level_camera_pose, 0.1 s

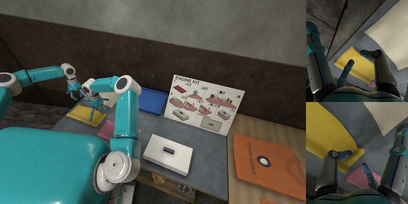R -336 726 601, 0 100 1, 93 0 -36, 36, tips 0 -25 123, 96 0 108, 0 25 123, -96 0 108. L -517 717 714, 2 99 -15, 35 13 93, 24, tips 0 19 123, 96 0 108, 0 -19 123, -95 0 110. Base. Camera 782, 2 72 69, 100 -3 0
R416681400500600501593500464036t500500500i500500500m500500500r500500500 L371679429502599485535513593024t500500500i500500500m500500500r500500500 B500500500

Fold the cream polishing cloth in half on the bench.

Ri499500500m500501500r501500500 L371678429502599485535513593024i499500500r498500498
